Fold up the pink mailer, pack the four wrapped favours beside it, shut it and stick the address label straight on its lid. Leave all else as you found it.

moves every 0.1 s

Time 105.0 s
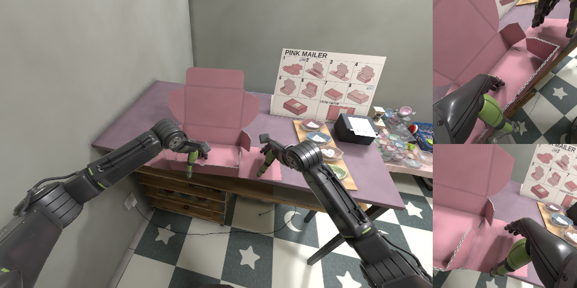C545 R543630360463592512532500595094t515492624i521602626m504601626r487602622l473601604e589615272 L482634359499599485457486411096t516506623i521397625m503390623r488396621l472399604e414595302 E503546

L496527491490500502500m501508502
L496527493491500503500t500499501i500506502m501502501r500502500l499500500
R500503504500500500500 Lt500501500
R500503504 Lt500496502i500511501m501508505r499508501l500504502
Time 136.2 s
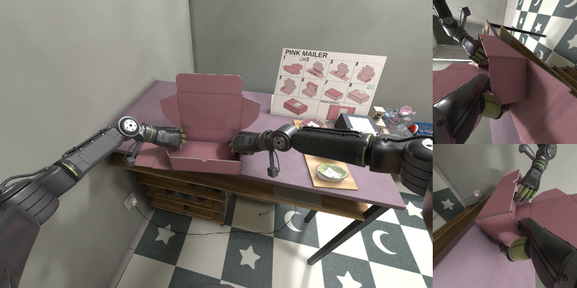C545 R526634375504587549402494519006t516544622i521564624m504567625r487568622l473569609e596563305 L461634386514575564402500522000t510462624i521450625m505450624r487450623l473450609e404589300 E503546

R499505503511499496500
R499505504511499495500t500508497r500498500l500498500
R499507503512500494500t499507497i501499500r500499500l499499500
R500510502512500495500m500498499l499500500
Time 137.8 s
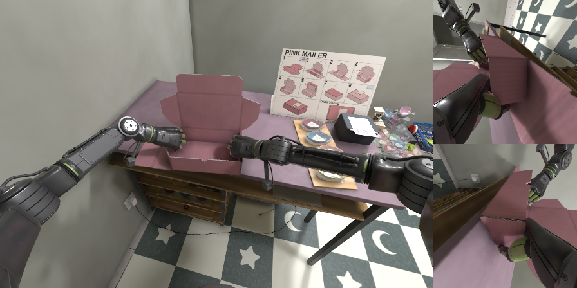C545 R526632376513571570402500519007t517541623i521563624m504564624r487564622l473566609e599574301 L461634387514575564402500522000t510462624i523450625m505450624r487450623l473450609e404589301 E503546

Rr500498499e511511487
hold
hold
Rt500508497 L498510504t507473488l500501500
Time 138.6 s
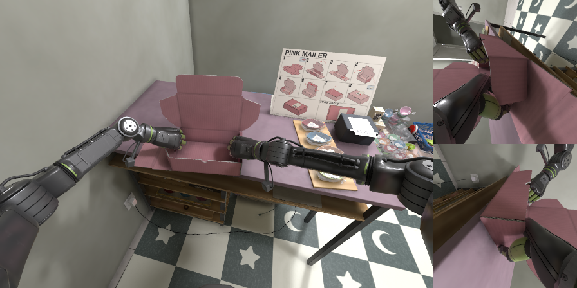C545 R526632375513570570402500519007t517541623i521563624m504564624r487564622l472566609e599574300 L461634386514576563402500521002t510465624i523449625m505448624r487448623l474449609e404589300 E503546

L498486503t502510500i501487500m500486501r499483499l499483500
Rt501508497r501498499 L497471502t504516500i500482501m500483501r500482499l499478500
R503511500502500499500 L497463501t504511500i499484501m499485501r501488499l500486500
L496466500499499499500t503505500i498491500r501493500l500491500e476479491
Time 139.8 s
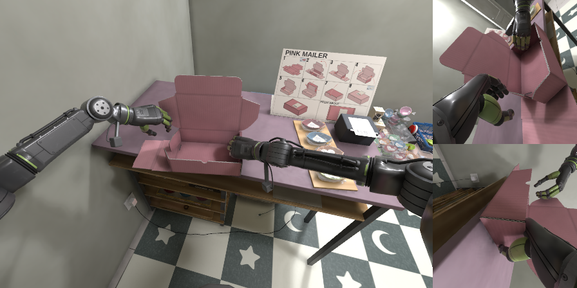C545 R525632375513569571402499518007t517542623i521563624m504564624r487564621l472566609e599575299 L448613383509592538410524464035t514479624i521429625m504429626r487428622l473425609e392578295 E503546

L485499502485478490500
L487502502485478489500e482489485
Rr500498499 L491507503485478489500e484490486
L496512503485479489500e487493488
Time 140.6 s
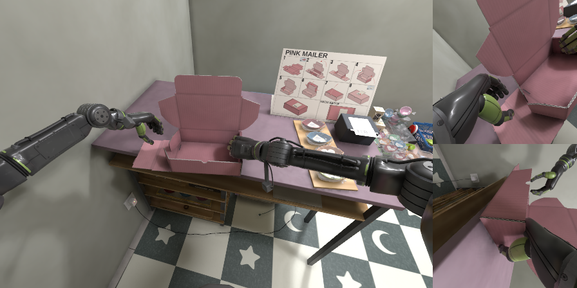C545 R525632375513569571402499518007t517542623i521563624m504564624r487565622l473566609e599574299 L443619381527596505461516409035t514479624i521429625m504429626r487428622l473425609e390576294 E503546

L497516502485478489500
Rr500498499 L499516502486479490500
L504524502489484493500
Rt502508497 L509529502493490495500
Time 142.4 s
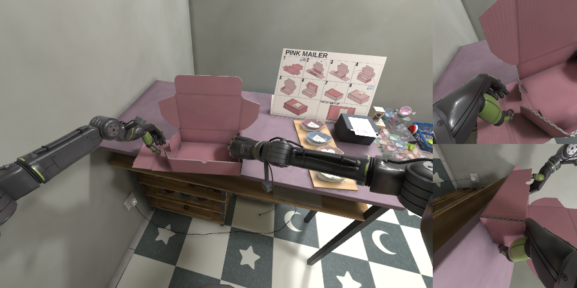C545 R525632375513569571402499518007t518542623i521563624m504564624r488565622l472566609e599574299 L445631380541591496490500400035t514479624i521429625m504429626r487428622l473425609e392580294 E503546

L524507492500498499500t501523500i500476500m500477500r500480500l500481498
L528506493t500526500i500474500m500478501r501480501l500479496
Rr500498499 L528503498m500483500r500483499e496497497
L528502500m500491499r500490499l500493497
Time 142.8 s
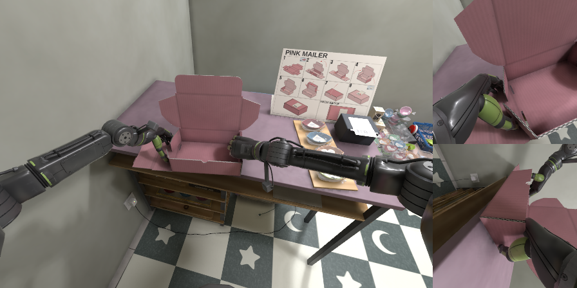C545 R526632375513569571402500518007t518542623i521563624m504564624r488564622l472566609e599574299 L456632377542591497492500400087t514505625i521402625m504404626r488405623l473403606e394582295 E503546

L527502501i500498500
Rr500499500 L525502501t502502500i500498500
L522502501500500499500t504501500r500499500
L518502501t505501500
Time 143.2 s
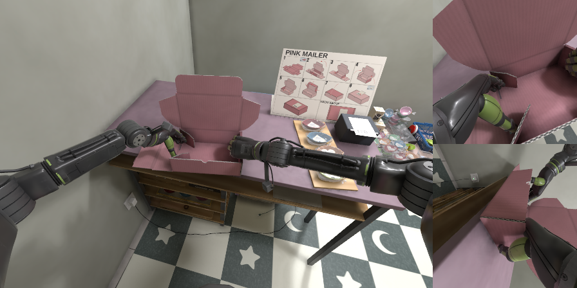C545 R526632375513570571402500518007t518542623i521563624m504564624r487565622l473566609e599574299 L466632376542591497492500400092t512507624i520400625m504399625r487400622l473400605e398583298 E503546

L512502502t505501500i501499500
L508502502
L505502502
hold
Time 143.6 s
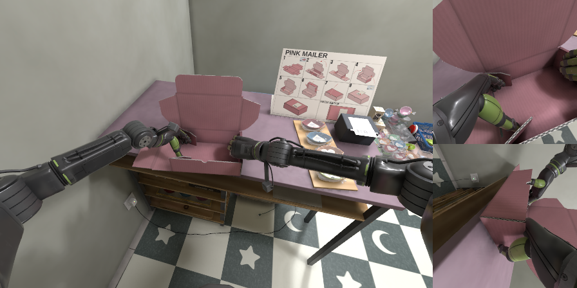C545 R526632375513569571402500518007t518542623i521563624m504564624r487564622l473566609e599575299 L470632376542591497492500400092t516507625i521400626m504400625r487399622l473400605e399584299 E503546

L501502503
hold
Rr500498499
L501502503t500501499
hold
Rr500499500
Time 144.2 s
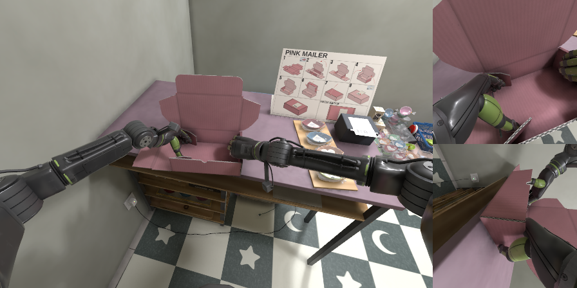C545 R526632375513570571402500518007t518542623i521563624m504564624r487564621l472566609e599574299 L470632376542591497492500400092t516507624i521400626m504400625r487399622l473400605e400584299 E503546

Li501500499
Lt500501500
Li500500499
Lt499501500i499500500
hold
Rr500498499 Lt499501500m501499501
L501502503
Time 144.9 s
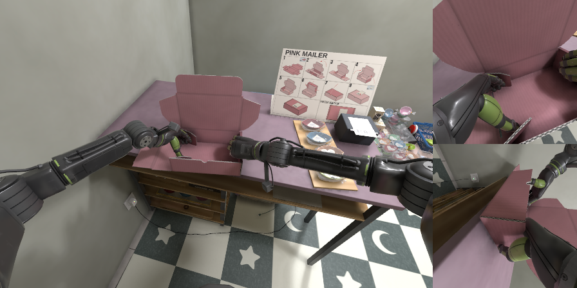C545 R526632375513569571402500519007t518542623i521563624m504564624r487564621l472566609e599575299 L470632376542591497492500400091t515507624i521400625m504400626r487399622l473400605e400584299 E503546

hold
Rr500499500
Lm501499499
L499503502
Rt501507497 L489503503
L476502505
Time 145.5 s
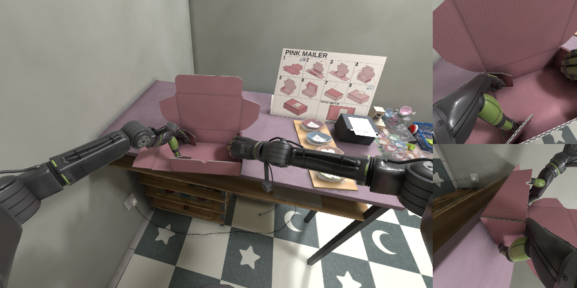C545 R525632375513570571402500518007t518542623i521563624m504564624r487565622l472566609e599575299 L467632376542591497492501400091t515506624i521401625m505399625r487399622l473400605e399584298 E503546

Rt501507498r500498499 L465502506m499499500
L461503506i500499500m499500500
L460503506
Ri500498499r500499500 L463503506
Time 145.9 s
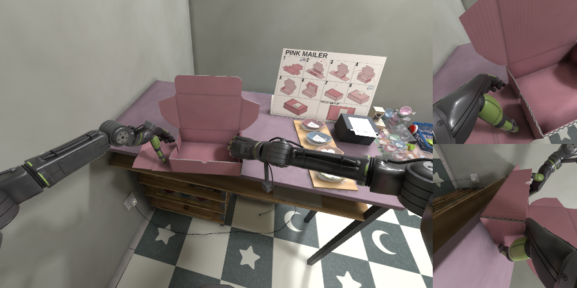C545 R525632375513569571402499518007t518542623i521563624m504564624r487564621l472566609e599575299 L451632378542591497492500400093t515507624i521400625m504399625r487399622l473400605e393582294 E503546

L476502505t500499500e482489485
hold
Rr500498499
hold
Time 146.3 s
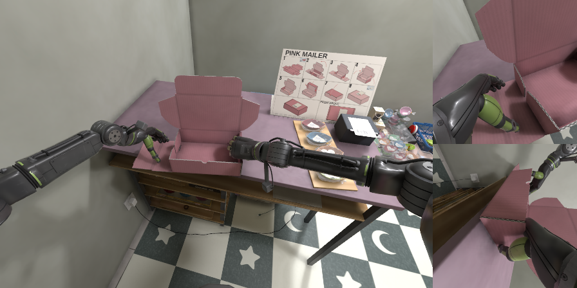C545 R526633375513569571402499518007t518542623i521563624m504564624r487565622l472566609e599575299 L447632378542591497492500400092t515506624i521400625m504399625r487399622l473400605e391580293 E503546

hold
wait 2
Le492505488
Le494513485
Ri500498500 Le495514485
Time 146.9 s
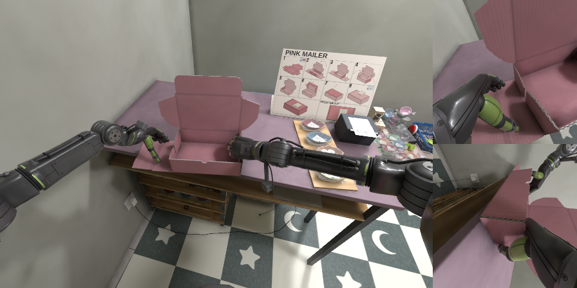C545 R525632375513569571402499518007t518542623i521563624m504564624r487565621l472566609e599575299 L447632378542591497492500400092t515506624i521400625m504399625r487399622l473400605e392584292 E503546

Le496514485
Le497514485
Rt501508497 L499502503e498514486
L499502503e497512486
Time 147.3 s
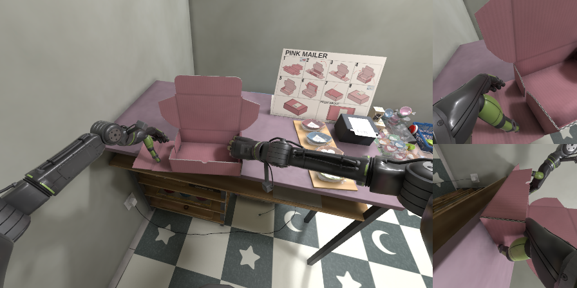C545 R525633375513569571402500518007t518542623i521563624m504564624r487565621l472566609e599575299 L447632378542591497492500400092t515506624i521400625m504399625r487399622l473400605e395591290 E503546

Le494506488
hold
Ri500497499
hold
hold
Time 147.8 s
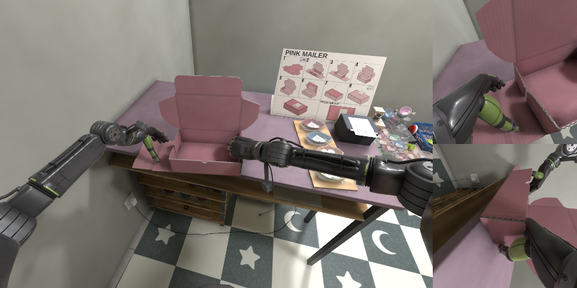C545 R525632375513569571402500518007t518542623i521563624m504564624r487565621l473566609e599575299 L447632378542591497492500400092t515506624i521400625m504399625r487399622l473400605e396594289 E503546

R499506505501497499500t500505498i500499500r500499500 L488497493506499508500t500507498i500493498m500493499r500492499l499494497
R496498509500495499500t500501500r500499500 L477493483513498515500t500515494i500481491m500481492r500483493l499484489
R496483509495497500500t500498500i500502500m500502500r500502500l500502500 L475497471516497515500t500524488i500477486m500474484r500476486l497477480
R498471505489500502500t500497500i500504500m500504500r500504500l500504500 L479505463515496511500t500523484
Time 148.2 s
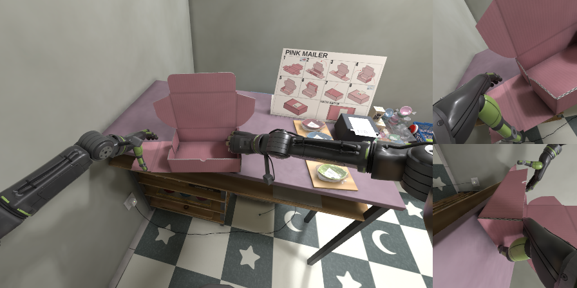C545 R524629377510572569401500514009t517540624i521563624m504565624r487565622l473567609e597567302 L438630370526596512494515401096t515521619i521383617m504381618r487383615l471385594e387591278 E503546

R500471503485502502500t500491500i500507500m500507500r500506500l500507500e502451505 L485510462513496508500t499514489i500487490m500488491
R502479503483503502500t499480500i500511501m500511501r500512500l500511500e501464502 L490512467512497505500t500506494r500493494l499495494e476488452
R502483505482503502500t498482501i500507501m500506501r500507500l500507500e501479500 L491513471511497504500t500502497e480489455
R495486506481503503500m500502501r500502500l500503500e497489501 L489515469511496504500e483488455
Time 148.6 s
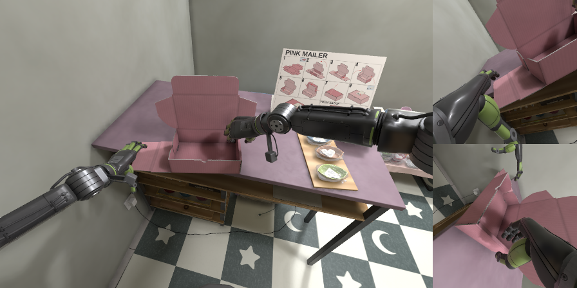C545 R523618376509586550401501517036t516524624i521574625m504575625r487576622l473577609e594552307 L433634356517593532496533406096t515536607i521370608m504370609r487370605l470376585e379590261 E503546

R487488506479503504500e489491505 L488516466512495505500e486487453
R479491506478503504500e480493509 L488521466513496505500e494497449
R471495508477504504500e470496512 L488529472515496505500e509518441
R469501509478505504500e467499512 L488536479514495506500e525534438
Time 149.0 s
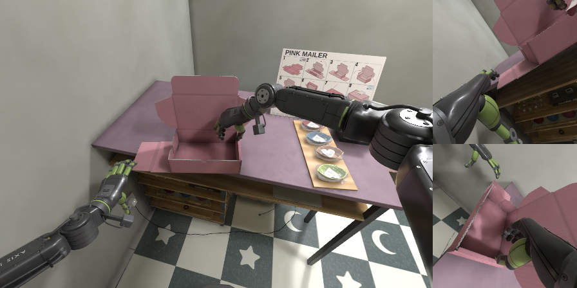C545 R513614376504598519402500521040t516520625i521574625m504574625r487574622l473577609e582555312 L427642341509586551499551414096t515536606i521370607m504370609r487369604l469375584e378593242 E503546

R478507509485504503500 L490538491511496505500e533537448
R488513508492502502500 L494536501509497504500e538536460
R492515508494502501500 L497535504508498503500e543535467
R492521508495501500500 L499530503506498502500e536525474
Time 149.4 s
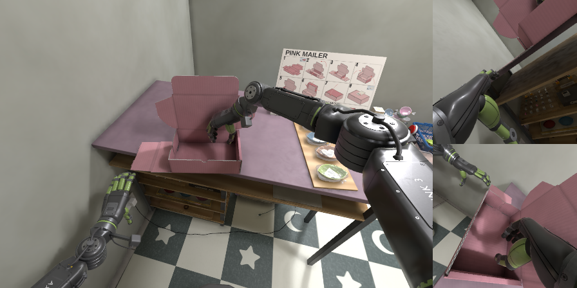C545 R505618376500600501403500525040t516520625i521574625m504574625r487574622l473577609e569560315 L424659340502577564499564423096t515536606i521370607m504370609r487369604l469375584e394611229 E503546

R492536507498501500500 L500517501e517510482
R493541507 L501505502
R497526507
hold
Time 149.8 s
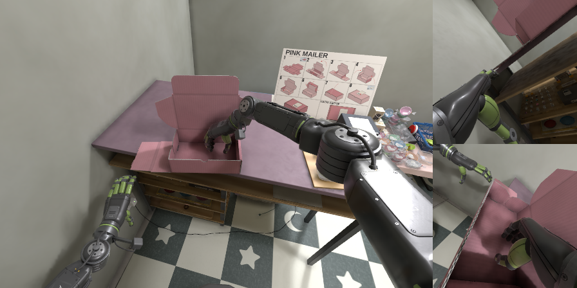C545 R503630376500600500403500526040t516520625i521574625m504574625r487574622l473577609e563568315 L424661340501576565499565424096t515536606i521370607m504370609r487369604l469375584e400614227 E503546

hold
hold
hold
hold
R500501506 L502500501
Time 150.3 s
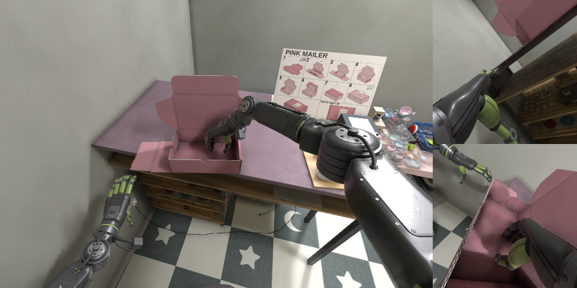C545 R503630376500600500403500526040t516520625i521574625m504574625r487574622l473577609e563568315 L424661340501576565499565424096t515536606i521370607m504370609r487369604l469375584e400614227 E503546

hold
hold
hold
R501510508500497500500
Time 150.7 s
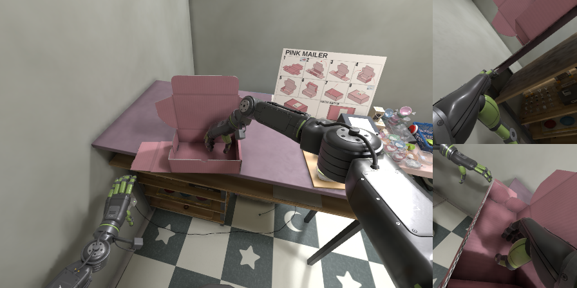C545 R503630376500600500403500526040t516520625i521574625m504574625r487574622l473577609e563567315 L424661340501576565499565424096t515536606i521370607m504370609r487369604l469375584e399614227 E503546

R501519509500494500500 L502501504
R499525507 L504499512500498501500
R499525505 L506495519500497500500
R501522504t499501500 L504482517500503498500
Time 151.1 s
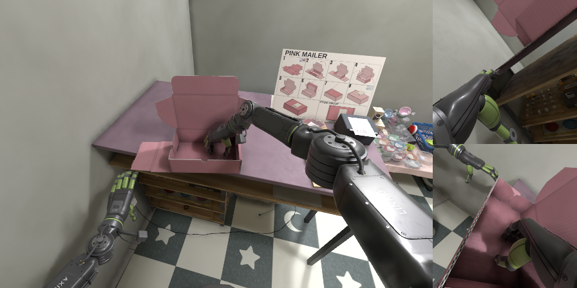C545 R503635377499600501402499521041t515518625i521573625m504574625r487574622l473577609e558572315 L425659344499575566501566425096t515536606i521370607m504370609r487369604l469375584e400616231 E503546

R502522505499499499500i500502500 L501470512499512497500
Rt500502500m500501500 L501465509498520497500
Ri501502501 L502465507496525497500m500499499
L504468506494528498500i501499499
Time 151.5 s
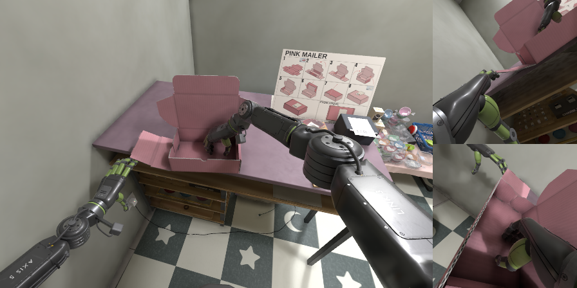C544 R503635377500600501402500521041t514517624i520573625m504574625r487574622l473577609e558572315 L426643347522577560481564425096t515536606i520371608m504370608r487369604l469375584e387604237 E503546

Rt501504500i501503501 L505471507493528500500
L507474509493528503500i502498498e483476509
Rt501504500i501503501 L509476510494528504500e487480514
Rt501504500 L509478511494527506500e487477520
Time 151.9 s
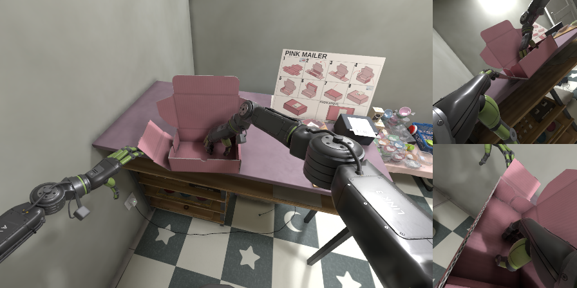C544 R503635377499600501402499521042t514518624i521574625m504575625r487574622l473577609e558572315 L428632348539583540449555434096t515536606i521371607m504369608r487369604l469375584e379594247 E503546

Rt501506499i501500500m500499500 L510478512494526509500e488475525
Rt501511499i500496500m500498500 L512478513494524512500e492477526
Rt502516497i500493499m500496499 L514479514496523515500e496481527
Rt502520496i500491499m500495499 L516480515498521518500e499483527
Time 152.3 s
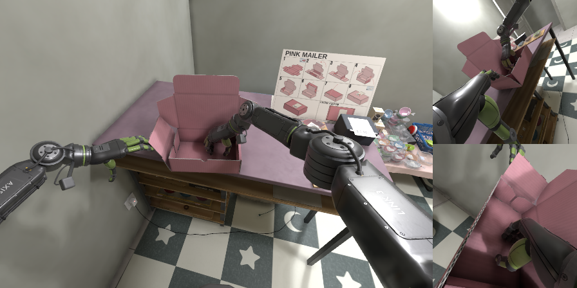C545 R503635377499600501402499521035t514521623i521570624m504572624r487574622l473577609e558572315 L432622352531593520419537454096t515536606i520374609m503372609r487369604l469375584e379588264 E503546

Rt502519497 L519482514500519518500i503495497
Rt502509499i500499500m500500501 L515488511501512512500i502493496
Rt501500501i500505502m500503501 L509495507i501492495m502494497
Rt500495502i500508502m500504502 Li500491494m502493496
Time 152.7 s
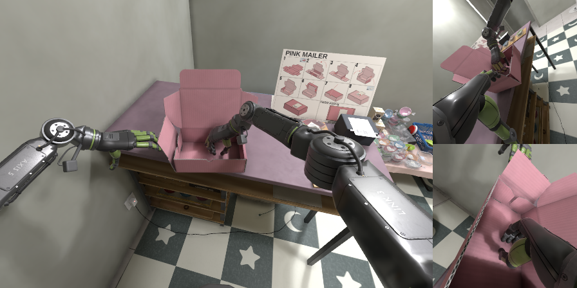C545 R503636377499600501402499521018t515533621i520562622m504568623r487574622l473577609e558572315 L436619353520597517409524466096t515536606i523374610m503374610r487369604l469375584e382586275 E503546

Rt500492503i500509503m500505502 Li499491493m502493496
Rt501492503i501510503m500505502 Lm501493496
Rt501492502 Li499492493m501493496
Rt501492502 Lm500493496
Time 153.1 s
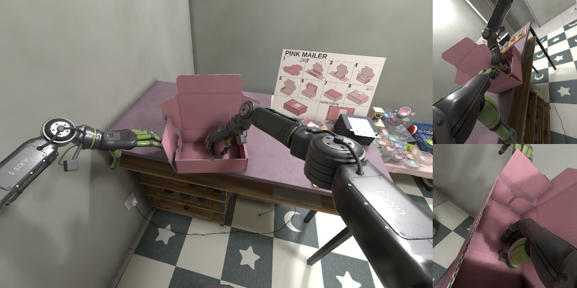C545 R503635377499600501402499521022t514530622i521564623m504570624r487574622l473577609e558572315 L436618354520596517409525467096t515536606i522367605m505367607r487369604l469375584e382586275 E503546

Ri500509502m500504501 Lm499501500
Rt501491502 Li500499499m499503502
Lt500498503i500503504m499506505r500503503l501503503
L505500504501500501500t500491509i500516514m500514511r500512510l502511511
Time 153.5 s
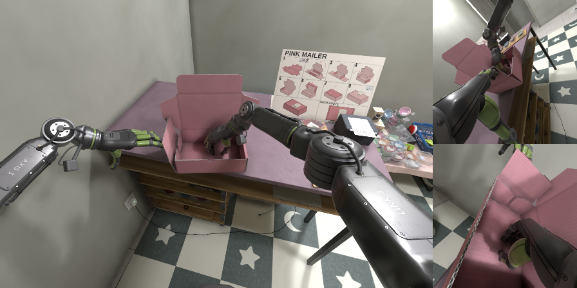C545 R503635377499600501402499521023t514529622i521564623m504570624r487574622l473577609e558572315 L436618354520596517409525467096t515535608i521367605m504370610r487371606l470378587e382586275 E503546

L512497505502501502500t500488509i500516513m500513510r500512510l502511511
L518493506502501502500t500489507i500516511m500513509r500512509l501512510
L519491507502501503500t500492505i501514509m500512508r500512508l500512508
L520491507502501503500i501511507m500512507r500512507l500514508
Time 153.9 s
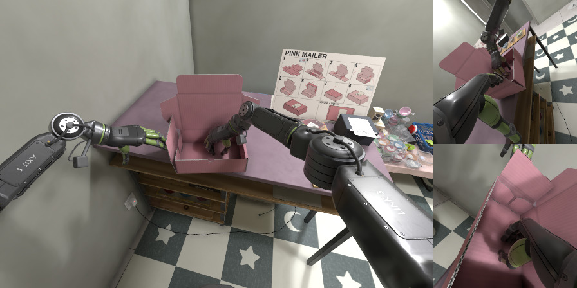C545 R503635377499600501402499521023t514529622i521564623m504570624r487574622l473577609e558572315 L444614355517596520408522469096t515522617i521389622m504388622r487387619l473398604e383586278 E503546

Rt501491502 L521492507502500503500t500497502i500512505m500512504r500513504l500510505
L520495508503501503500t500497502i500512503m500513502r500513502l500512504
L519497511503503503500t500494504i500510501m500511501r500512501l499513502
L517499514503504503500t500492504i500511500m500512500r500513500l499511500
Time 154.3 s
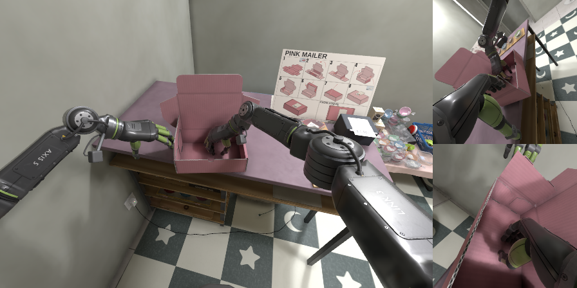C545 R503635377499600501402499521023t514529622i521564623m504570624r487574622l473577609e558572315 L452611358513596524406519473096t515517621i521406626m504404626r487404622l473417610e387587284 E503546

L517502516504504503500t500487504i500510500m500512500r500512500l499507499
L516505517504504503500t500487503i500510500m500512500r500512500l500507499
L515507517504504501500t500490501i500510500m500512500r500512500l500505500
L513509517505504500500t500488500i500511500m500512500r500512500
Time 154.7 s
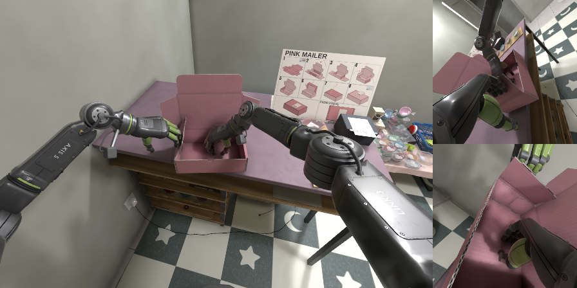C545 R503635377499600501402499521023t514529622i520564623m504570624r487574622l473577609e558572315 L458612363512595529404519480065t515502625i521423626m504420625r487420622l473425609e392589290 E503546

L513511517505504499500t500489500i500505500m500510500r500510500
L512513518505503498500t500489500i500504500m500505500r500505500
L510515518505503496500t500488500m500503500r500503500
L509516517505503495500t500488500
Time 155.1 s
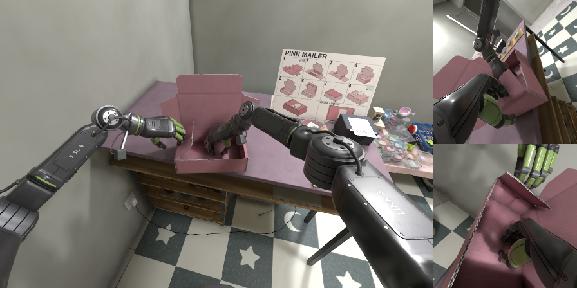C545 R503635377499600501402499521023t514529622i520564623m504570624r487574622l473577609e558572315 L463616369519592535404524487040t515487625i521435624m504428625r488427622l473426609e397592293 E503546

L509517517504502495500t500492500
L508517516503502499500t501488498i500501500m500504499
L508519514502501504500t502476494i500508498m500507498
L506519512501500508500t500501500i500496501m500499500
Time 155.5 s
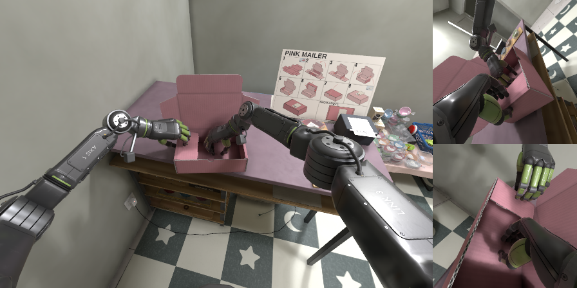C545 R503635377499600501402499521023t514529622i520564623m504570624r487574622l473577609e557572315 L466621374519590539403524491022t516472622i521436624m504433624r488428622l473426609e402595295 E503546

L504520511501500509500t499505502i501492502
L505521510501501508500t499506502i501490502
L502520510501500508500t500503501
L500517509501499508500
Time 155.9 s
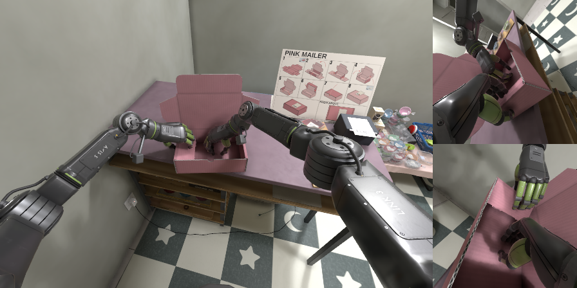C545 R502635377499600501402499521023t514529622i520564623m504570624r487574622l473577609e557572315 L467627377509591541401513492038t515480625i521425626m504428625r488428622l473426609e405595297 E503546

L500518508500499507500t500499500
L500519510498500509500i500502499
L499521512496501513500t500498500i500503499m500501500
L499516510497501511500i500503499
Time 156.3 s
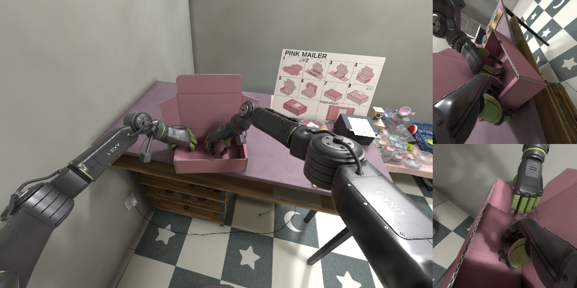C545 R502635377499600501402499521023t514529622i520564623m504570624r487574622l473577609e557572315 L467634379496592538400498493036t515479625i521426625m504428625r488428622l473426609e410594301 E503546

L499509507t500498500i500503500
hold
R501520505 Li499503500
hold
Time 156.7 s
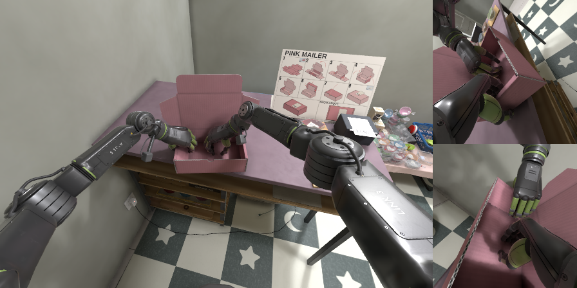C545 R502635377499600501402499521023t514529622i520564623m504570624r487574622l473577609e557572315 L467634379494592538400496493035t515478625i521427625m504429625r488428622l473426609e411593302 E503546

hold
L494505505t500496500i500501500m500502500r500503500l500502500
L489506505t500493499m500505500r500505500l500505500
L491505505i501500500m500501500r500505500
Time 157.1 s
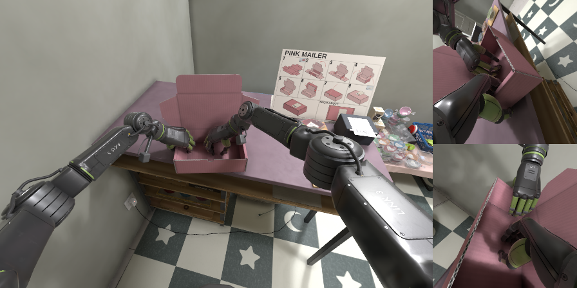C545 R502635377499600501402499521023t514529622i520564623m504570624r487574622l473577609e557572315 L465635379494592538400497493031t515473624i521426626m504428626r487431622l473429609e410593302 E503546

L495504505t500495500i500501500m500501500r500505500l500505500
L495504505499500497500t500497500m500501499r500500499l500505500
L495504505499500493500t500497500i500501500r500500499l500505500
L495504505500499492500t500496500l500505500
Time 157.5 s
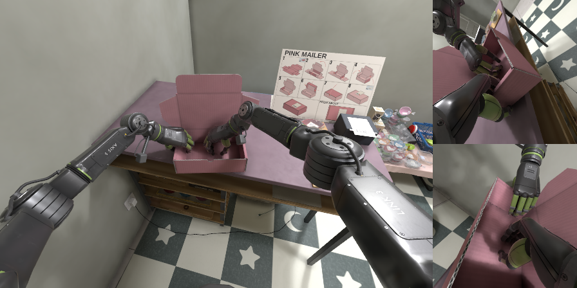C545 R502635377499600501402499521023t514529622i520564623m504570624r487574622l473577609e557572315 L464635379499593537400502494028t515469624i521425626m504427626r487430622l473434609e409594301 E503546

L496504505500499493500m500501499r500501500l500505500
L497504505500499493500t500497500l500500499
L496503506500499493500t501494498i500506499m500503499l500496500
Lt503478491i499514497m500507498r500504499
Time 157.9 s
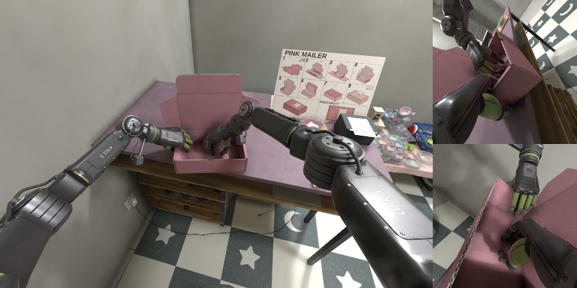C545 R502635377499600501402499521023t514529622i520564623m504570624r487574622l473577609e557572315 L464635379509592538401512494025t515467624i521426626m504427625r487429622l473432609e409596299 E503546

L497503505500499498500t505465482i499521494m500512497r501507498l500499500
Lt505464480i499524493m500513496r501508498l500503499
Lt505465481m500513496l500505499
L500502505l500505499
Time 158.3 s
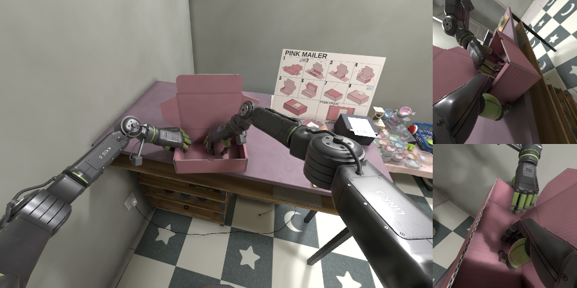C545 R502635377499600501402499521023t514529622i521564623m504570624r487574622l473577609e557572315 L463636380510592538401513493013t516461622i521434624m504432624r488432621l473432609e409596298 E503546

Lt504467482i499516495r500506499l500505500
Lm500506499r500505499l500505500
R502520505 Lm500505500r500505499l500506499
L504500504t504469483i500511496l500507499
Lr500505499
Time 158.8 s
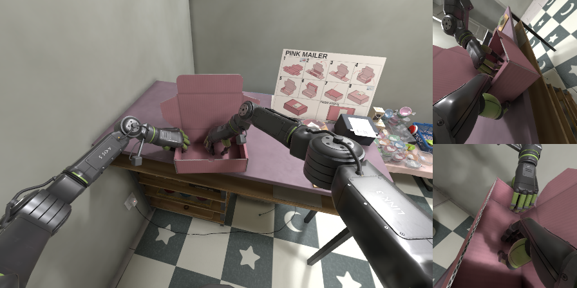C545 R503635377499600501402499521024t514528622i521564623m505571624r487574622l473577609e558572315 L463636380509592538401513493004t515458622i521440623m504438624r488436621l472434609e409596298 E503546

Lt505468482i500511496m501505498l501507499
Lr500505499
hold
Lr501506498l501507499
Lt504467481
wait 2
L502501503506498501500t503473486i499507498m500503499r500505499l501504499
